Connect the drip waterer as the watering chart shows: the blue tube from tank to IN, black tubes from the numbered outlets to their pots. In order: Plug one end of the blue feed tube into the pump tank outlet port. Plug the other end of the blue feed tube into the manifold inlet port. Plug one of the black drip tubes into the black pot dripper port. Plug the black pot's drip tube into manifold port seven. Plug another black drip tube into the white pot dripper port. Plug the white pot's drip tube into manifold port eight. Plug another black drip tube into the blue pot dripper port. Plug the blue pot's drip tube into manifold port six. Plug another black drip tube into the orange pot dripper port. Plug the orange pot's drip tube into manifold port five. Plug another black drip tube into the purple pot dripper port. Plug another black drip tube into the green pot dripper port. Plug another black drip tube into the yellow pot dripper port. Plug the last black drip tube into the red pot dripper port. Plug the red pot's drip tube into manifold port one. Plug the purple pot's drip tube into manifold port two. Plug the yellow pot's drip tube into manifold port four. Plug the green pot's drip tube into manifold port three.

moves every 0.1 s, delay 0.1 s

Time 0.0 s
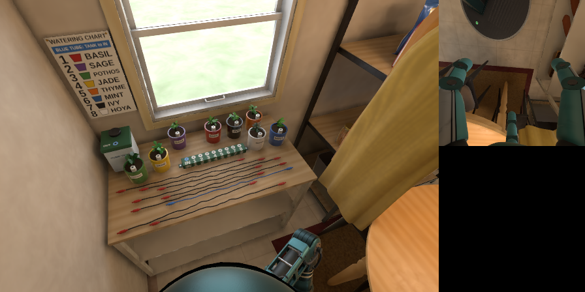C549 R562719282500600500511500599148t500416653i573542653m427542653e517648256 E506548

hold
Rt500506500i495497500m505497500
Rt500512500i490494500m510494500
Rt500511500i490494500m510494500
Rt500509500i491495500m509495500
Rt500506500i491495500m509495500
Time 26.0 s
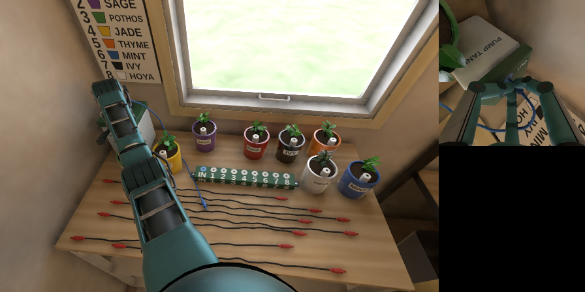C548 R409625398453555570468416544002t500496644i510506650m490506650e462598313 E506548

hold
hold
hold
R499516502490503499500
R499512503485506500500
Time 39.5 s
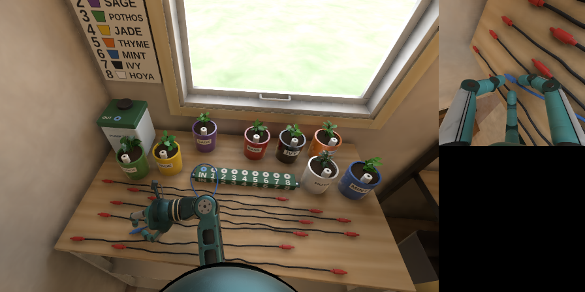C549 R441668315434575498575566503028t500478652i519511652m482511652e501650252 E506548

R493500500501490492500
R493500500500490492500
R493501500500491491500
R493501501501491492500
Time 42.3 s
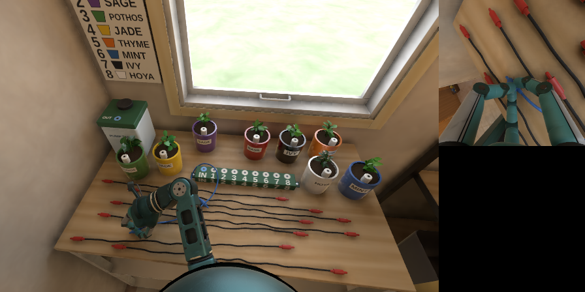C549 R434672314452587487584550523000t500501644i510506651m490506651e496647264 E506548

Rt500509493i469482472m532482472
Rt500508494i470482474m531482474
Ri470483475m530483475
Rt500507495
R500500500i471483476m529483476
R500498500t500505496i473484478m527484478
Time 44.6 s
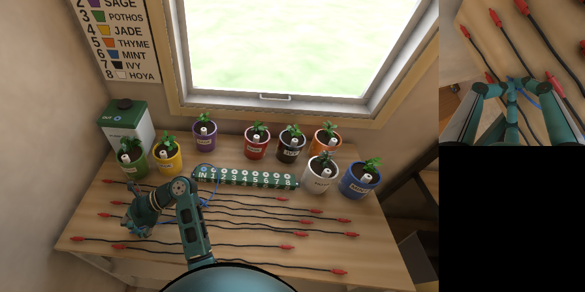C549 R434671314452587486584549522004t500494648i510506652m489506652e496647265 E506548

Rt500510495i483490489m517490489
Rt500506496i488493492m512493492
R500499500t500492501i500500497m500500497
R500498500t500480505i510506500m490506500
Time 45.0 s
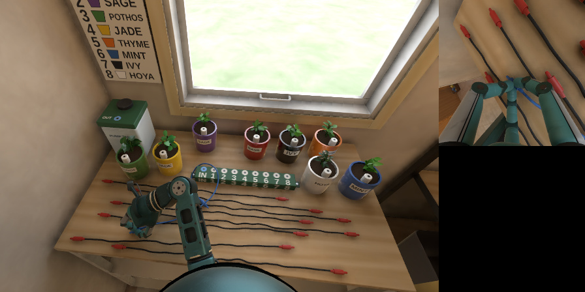C549 R434671314452587486584549522003t500495647i510506652m490506652e496647265 E506548

Rt500481505i513507501m487507501
R501497501i512507502m488507502
R504494501m494503501
R509490503t500498500i502501500
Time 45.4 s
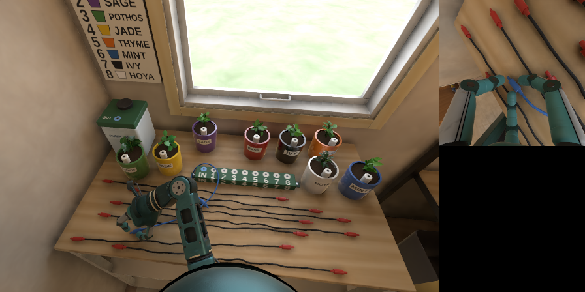C549 R435671314452587486584549522032t500475652i521512652m479512652e496647265 E506548

R515488504
R516485505
R515484504
R510489503
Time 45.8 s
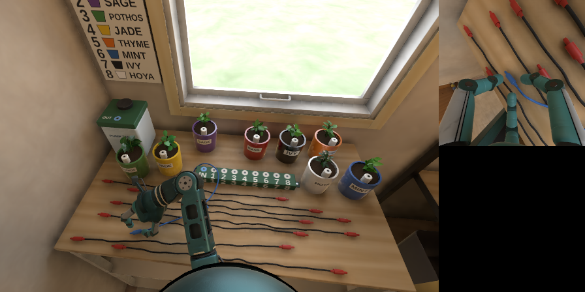C549 R440666316452587487584550522036t500474653i523513652m477513652e497647267 E506548

R504496501
hold
hold
hold
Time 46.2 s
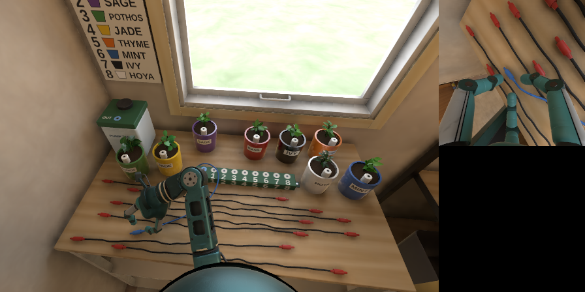C549 R442663316452587486584549522036t500474653i523513652m477513652e497646268 E506548

hold
hold
R498505498499503504500t500504500i497498500m503498500
R496510496498506509500
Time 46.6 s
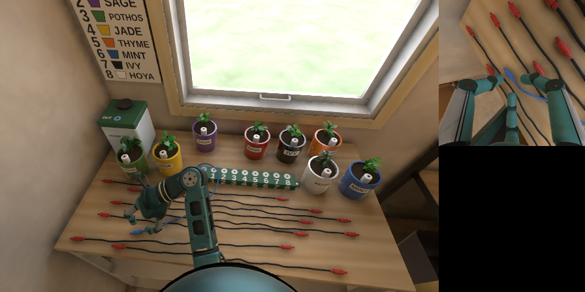C549 R442663316452587486584549522036t500474653i523513652m477513652e497646268 E506548

R496514494498507512500t500501500i499500500m501499500
R496514495498507512500t500508497i490494496m510494496
R496514495498506511500t500501500i499499500m501499500
R495513495499506510500t500505498i495497498m506497498
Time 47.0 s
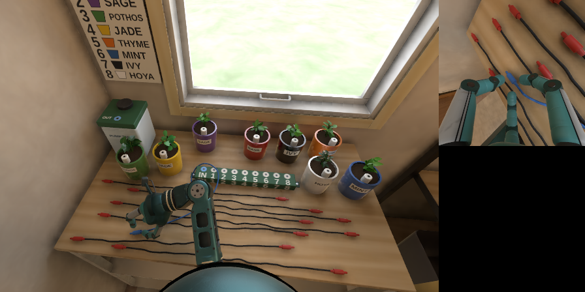C549 R440667314439579489577562513028t500478652i520511651m481511652e500648260 E506548

R493512496499504507500t500497501i503502502m496502502
R491511497
R492509499
R495507499t500499501
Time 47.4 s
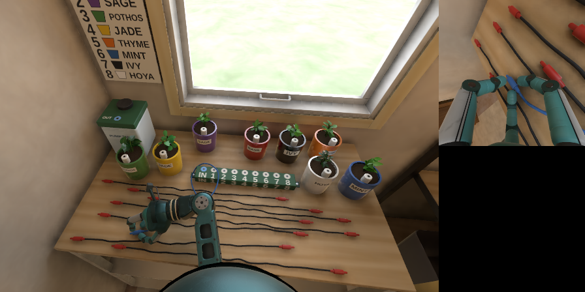C549 R437672313431572491571570508025t500479652i518510652m482510652e501649255 E506548

R498505500
Ri502501501
hold
Ri503502502
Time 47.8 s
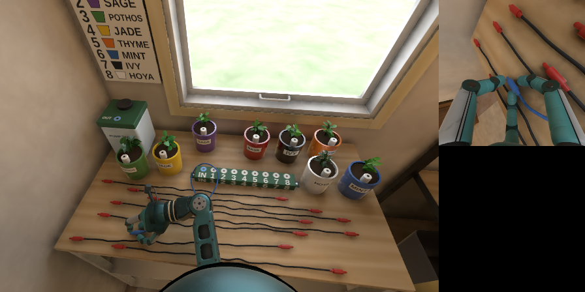C549 R436673313431572491571570508026t500478653i518510651m482510652e500649255 E506548

Rt500503500i500500501m500500501
Rt500509500i495497501m505497501
Rt500507500i496498501m504497501
Rt500509496i490494495m510494495
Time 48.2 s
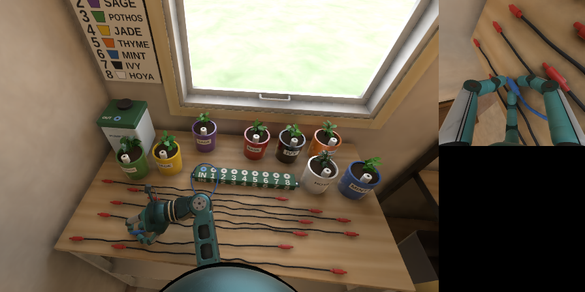C549 R436673313431572491571570508022t500481653i516509652m483510652e500649255 E506548

Rt500520489i476486484m524486484
Rt500529481i465480470m535480470
Rt500526482i464479468m536479468
hold
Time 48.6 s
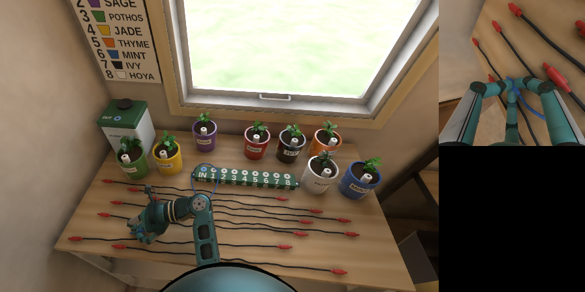C549 R436674313431572491571570508006t500493648i511506650m488507650e500649255 E506548

hold
hold
Rt500493500
Rt500490500
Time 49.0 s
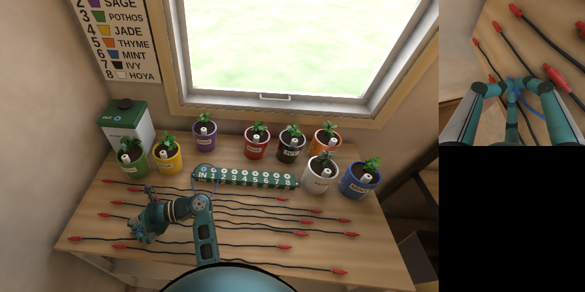C549 R436674313431572491571570508005t500494648i511506650m489507650e500649255 E506548

Rt500488499
hold
Rt500502500
Rt500507501
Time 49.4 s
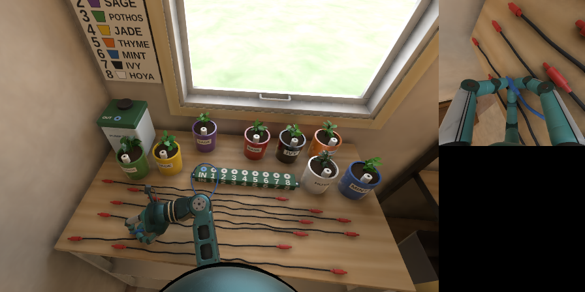C549 R436674313431572491571570508012t500482647i511506650m489506650e500649255 E506548

hold
hold
hold
hold
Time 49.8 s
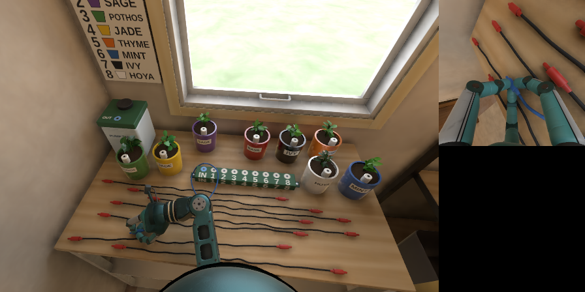C549 R436674313431572491571570508008t500489648i511506650m489506650e500649255 E506548

Rt500485505i500500499m499500500
Rt500480505i516509503m484509503
Rt500484504i518510503m482510503
R500501500t500496501i518511503m482511503
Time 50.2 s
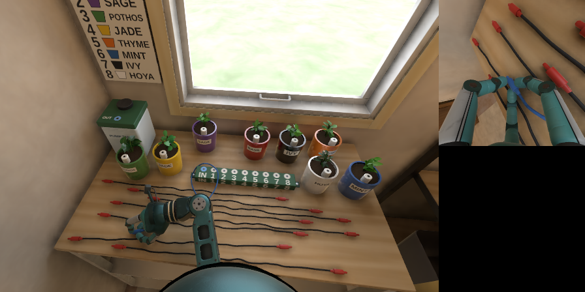C549 R436674313431572491571570508019t500477652i513508650m487508650e501649255 E506548

Rt500502499i516509503m484509503
Ri514508503m486508503
hold
hold
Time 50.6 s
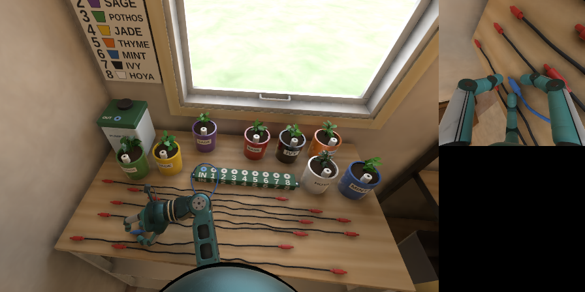C549 R435673313431571492571570508037t500473653i523513651m477514651e500649255 E506548

R502503500m490506503
R504501500i510506503
R508497500i509505503m492505503
R514492501i507504503
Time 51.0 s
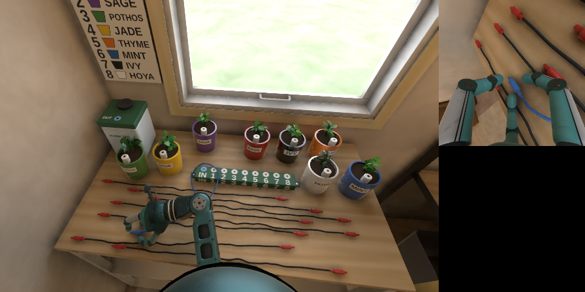C549 R436672313431572491571570508042t500474652i526515652m474515652e501649255 E506548

R520489501i504502502m497502502
R523487501i495497500m505497500
R519490500i491495498m508495498
Ri491495498m508495498
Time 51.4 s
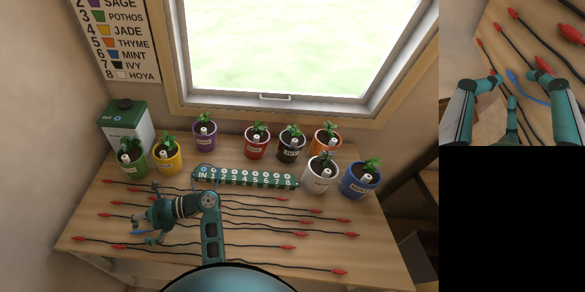C549 R443668313431572491571570508050t500474652i532518655m469518655e502649255 E506548

R502499500
hold
hold
hold
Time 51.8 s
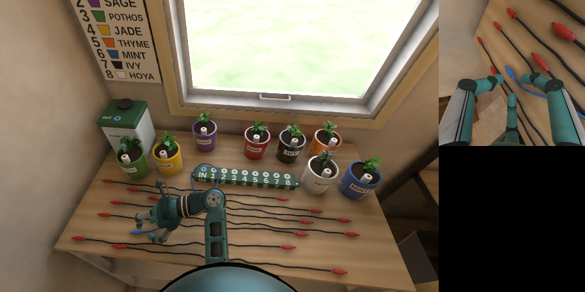C549 R446667313431572491571570508037t500474652i523514653m476514653e502649255 E506548

hold
hold
R494504498501504500500t500504500i496498500m504498500
R487508496501509500500t500508497i489494495m511493495
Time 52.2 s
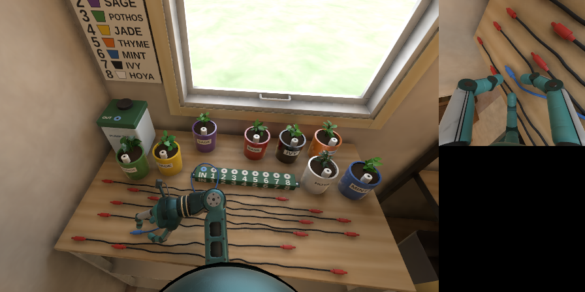C549 R446667313431572491571569508037t500474652i523513653m477514653e502649255 E506548

R483510495500511500500t500501500i498499500m502499500
R484510496500510500500t500505498i493496497m507496497
R487510497500507500500t500513494i484491491m517490491
R489510499t500500501i499499500m501499500
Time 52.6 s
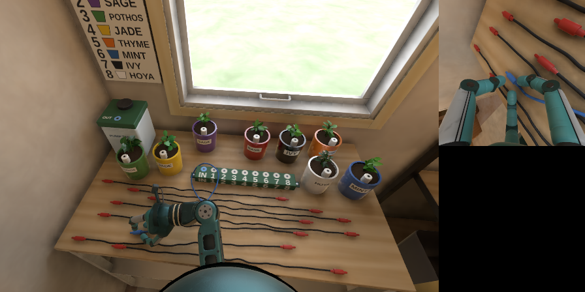C549 R440670312431572501572569499025t500478651i517510651m483510651e502650247 E506548

R492509500t500506498i492495496m508495496
R495507501t500491505i512507507m488507506
hold
Ri512507505m488507505
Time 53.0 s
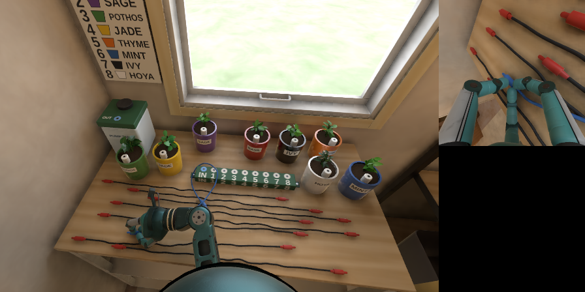C549 R436674312431572502572569497009t500484650i510506648m490506648e502650245 E506548

Ri511506504m490506504
Ri511506504m490506504
Ri511506504m490506504
Ri511506504m489506504
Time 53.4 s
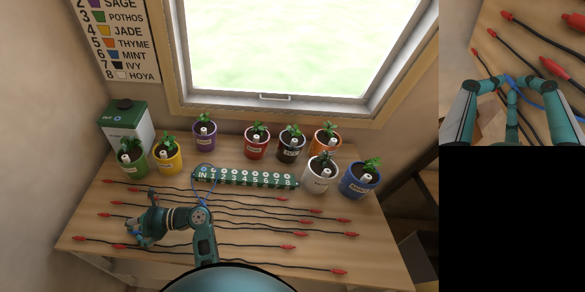C549 R436673312431572503572570497022t500478653i515509651m484509651e502650246 E506548

Ri511506504
Ri511506504m489506504
Rt500505500i502501503m498501503
Rt500511500i495497502m505497502
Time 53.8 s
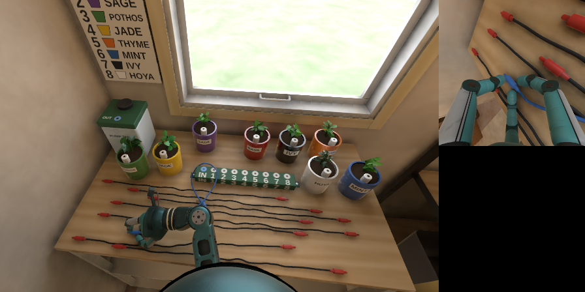C549 R436673312430572503572570497025t500477653i517510651m483510651e502650246 E506548

Rt500503499i499500500m501500500
Rt500512494i485492492m515492492
Rt500523486i472484480m527484480
Rt500530481i467481472m533481472
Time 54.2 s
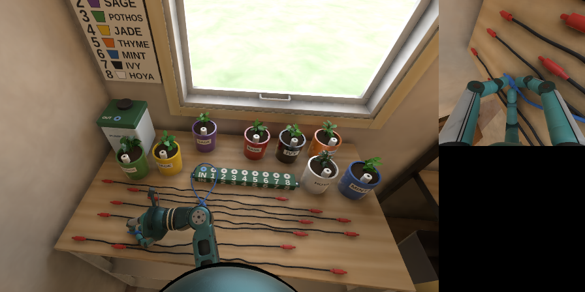C549 R436674312431572503572569497011t500486651i512507650m488507650e502650246 E506548

Rt500523486i470483476m530483476
Rt500520487i472484477m529484477
Rt500520487i471483475m529483475
Rt500519487i470483473m530482473
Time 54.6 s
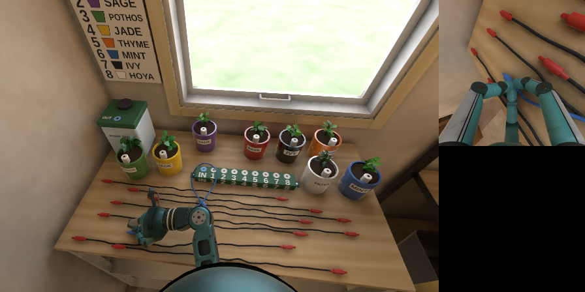C549 R436674312430572503572570497000t500495648i509505650m491505650e502650246 E506548

Rt500520487i469482472m531482472
Rt500520486i468482471m532482471
Rt500521485i468481469m532481469
Rt500498499i467481469m533481469
Rt500491500
Rt500488500
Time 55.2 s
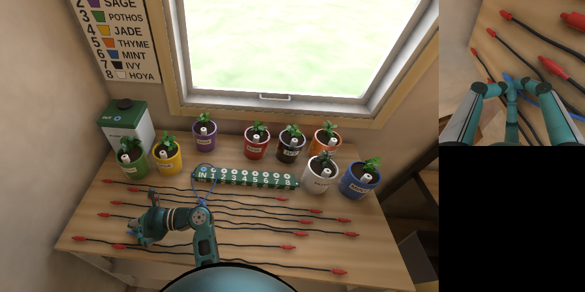C549 R436674312431572503572570497000t500494647i508505650m492505650e502650246 E506548

Rt500489500
Rt500498501
Rt500505501
hold
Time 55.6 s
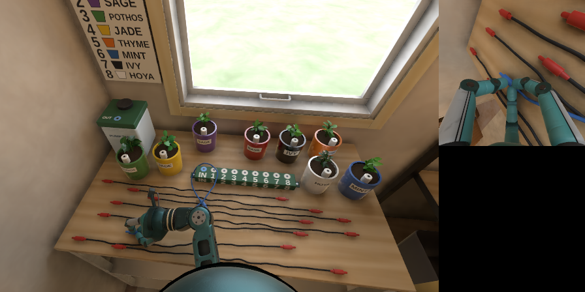C549 R436674312431572503572569497006t500484648i508504650m492505650e502650246 E506548

hold
hold
hold
R500500500t500490505i492495494m508495494
R500499500t500486505i515509503m485509503
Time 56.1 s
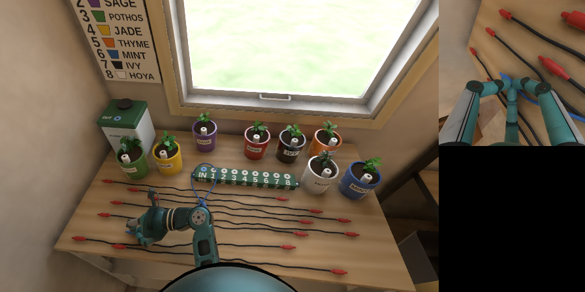C549 R436674312431572503572569497003t500488648i508504650m492505650e502650246 E506548

R500498500i518510503m483510503
R500498500t500496500i518510503m482510503
R500499500t500501500i515508503m486508503
R500500500t500502499m490506502
